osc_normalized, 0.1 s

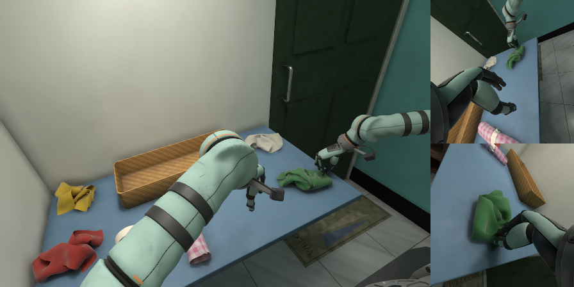R 513 -169 807, 0 0 -100, 63 78 0, 0, tips 13 33 105, 19 41 105, 2 38 104. L 394 198 980, -3 -2 -100, -67 74 0, 42, tips 12 -13 105, 18 -67 106, 4 -67 105. Base. Camera 98 397 1370, 77 -30 -56, -42 -91 -8

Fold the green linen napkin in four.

[0.000, 0.017, 0.083, 0.010, -0.008, -0.013, 1.00, 0.000, 0.000, 0.000, 0.000, 0.000, 0.000, 0.000, 0.000, 0.000, 0.032, -0.005, -0.004, -0.041, 0.041, 0.042, -0.24, 0.000, 0.000, 0.000, 0.000, 0.000, 0.000, 0.000, 0.000, 0.000, 0.000, 0.000, 0.000]
